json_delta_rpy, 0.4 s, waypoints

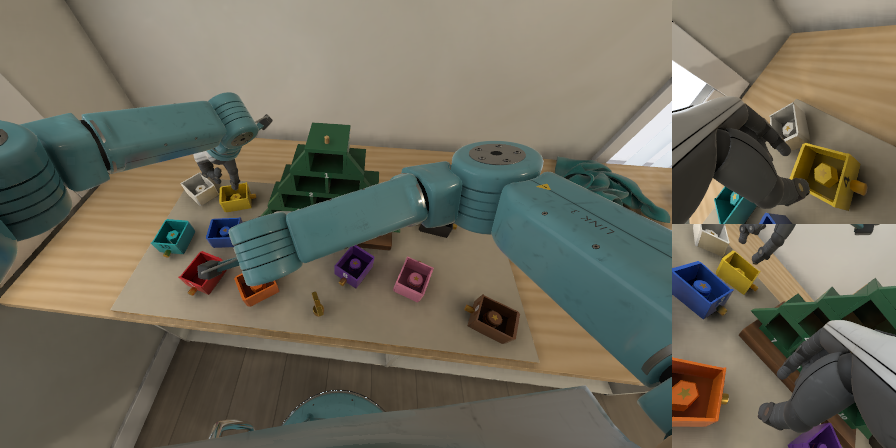R 426 56 859, 0 0 -100, 100 -10 0, 20, tips 15 22 125, 16 71 126, 7 43 74. L 640 202 858, 0 0 -100, -49 -87 1, 20, tips 15 -23 125, 15 -71 126, 7 -44 74. Base. Camera 157 -8 1312, 59 -7 -81, -12 -99 0

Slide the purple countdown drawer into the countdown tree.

{"right": {"position": {"x": 0.9, "y": -0.3, "z": -0.3}, "rotation": {"roll": -0.1, "pitch": -0.3, "yaw": 0.5}, "grip": 0.22, "thumb": {"thumb_x": 0.1, "thumb_y": -0.6, "thumb_z": 0.0}, "middle": {"middle_x": 0.0, "middle_y": 0.0, "middle_z": 0.2}}, "left": {"position": {"x": 0.1, "y": -0.1, "z": -0.3}, "thumb": {"thumb_x": 0.1, "thumb_y": 0.6, "thumb_z": 0.0}, "index": {"index_x": -0.1, "index_y": 0.2, "index_z": 0.0}, "middle": {"middle_x": 0.0, "middle_y": -0.1, "middle_z": 0.2}}, "base": {"forward": 3.8, "left": 35.5, "turn_left": -3.0}}
